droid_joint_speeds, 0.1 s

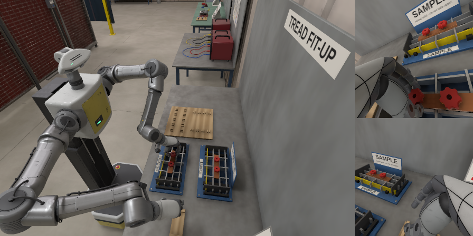R joints 53 91 -61 108 106 -32 26, 628 -401 152, -5 50 -87, 99 10 0, 21, tips 14 25 134, 17 77 136, 7 47 80, -11 43 71. L joints 112 13 -117 110 74 -72 154, 564 -74 61, 0 0 -100, -85 -53 0, 27, tips 15 -26 134, 26 -70 136, 7 -69 136, -11 -43 72. Torso joints 746. Base. Camera 730 -753 959, -14 74 -66, 99 17 -3

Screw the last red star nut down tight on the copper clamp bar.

[0.01, 0.00, -0.01, 0.02, -0.04, 0.00, 0.04, 0.79, 0.000, 0.000, 0.000, 0.000, 0.000, 0.000, 0.000, 0.000, 0.000, 0.000, 0.000, 0.000, -0.04, 0.42, -0.30, 0.53, -1.38, 0.65, -0.70, 0.90, 0.009, -0.073, -0.021, -0.009, 0.038, -0.008, 0.000, 0.035, -0.007, 0.000, 0.000, -0.021, 0.000, 0.000, 0.000, 0.00]
